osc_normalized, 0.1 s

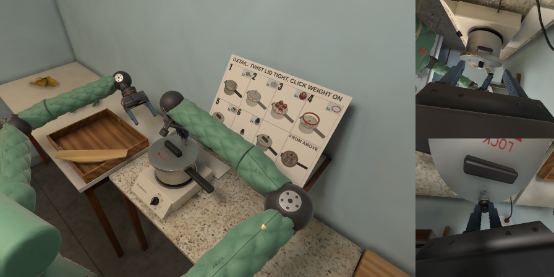R 716 144 1045, 32 12 -94, -34 94 0, 17. L 687 361 1039, -11 -81 -58, 99 -13 0, 85. Camera 173 -434 1716, 58 48 -66, 64 -76 1

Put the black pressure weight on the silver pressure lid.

[-0.001, 0.000, -0.017, 0.000, 0.000, 0.000, 1.00, 0.000, 0.000, 0.000, 0.000, 0.000, 0.000, -0.54]
